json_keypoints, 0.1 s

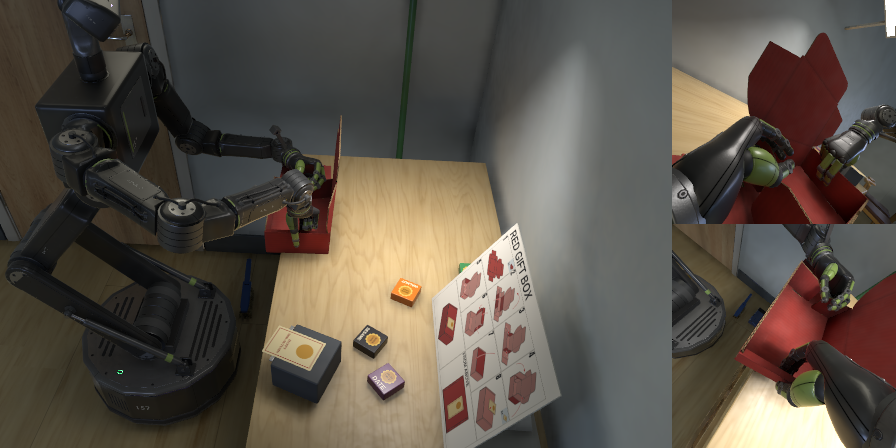R 503 -142 825, 1 -29 -96, 5 96 -29, 8, tips 15 45 123, 23 67 124, 6 69 123, -10 43 54, -22 42 51. L 514 60 849, 0 -99 -13, -96 4 -29, 4, tips 17 -40 123, 24 -58 125, 7 -60 125, -10 -41 65, -22 -40 59. Base. Camera 640 -1245 1888, -2 74 -67, 100 5 2
{"right": {"points": [501.9, -107.6, 939.6, 502.2, -155.7, 828.8, 503.5, -129.3, 820.8], "thumb": [15.0, 45.3, 122.9], "index": [22.5, 67.1, 124.0], "middle": [6.1, 68.7, 123.4], "ring": [-10.3, 43.2, 53.9], "little": [-21.9, 42.1, 51.0]}, "left": {"points": [514.2, 179.0, 865.6, 502.6, 60.6, 845.9, 525.6, 59.6, 853.0], "thumb": [17.0, -40.1, 123.3], "index": [23.6, -58.5, 125.1], "middle": [7.0, -59.9, 125.0], "ring": [-9.9, -40.8, 64.9], "little": [-21.7, -39.5, 58.8]}, "base": [0.0, 0.0, 0.000]}

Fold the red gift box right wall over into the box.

{"right": {"points": [502.8, -111.0, 925.2, 499.7, -157.0, 813.9, 500.8, -137.6, 807.8], "thumb": [16.1, 55.6, 118.9], "index": [22.9, 66.7, 124.0], "middle": [6.0, 68.3, 123.4], "ring": [-10.3, 42.9, 56.0], "little": [-21.3, 42.1, 51.3]}, "left": {"points": [513.6, 178.2, 856.6, 500.2, 59.7, 837.5, 527.2, 58.7, 845.3], "thumb": [14.7, -35.8, 123.7], "index": [23.6, -58.5, 125.0], "middle": [5.8, -58.5, 124.7], "ring": [-9.9, -40.8, 65.0], "little": [-21.5, -39.5, 58.9]}}
